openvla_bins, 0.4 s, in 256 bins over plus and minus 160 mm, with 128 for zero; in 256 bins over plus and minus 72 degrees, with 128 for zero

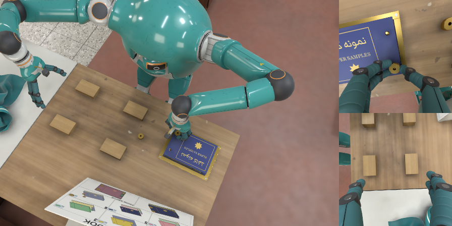R -438 -91 1089, 25 53 81, -42 81 -40, 126, tips 0 -75 145, 12 74 147, -12 74 147. L 31 76 1156, -4 41 91, -77 -59 23, 16, tips 0 17 145, 12 -16 146, -12 -16 147. Base. Camera 1127, 5 -41 -91

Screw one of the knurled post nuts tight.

128 128 128 128 128 128 255 128 128 128 128 128 128 128 128 128 129 128 128 124 162 204 2 128 128 128 128 128 128 128 128 128 128 128 128
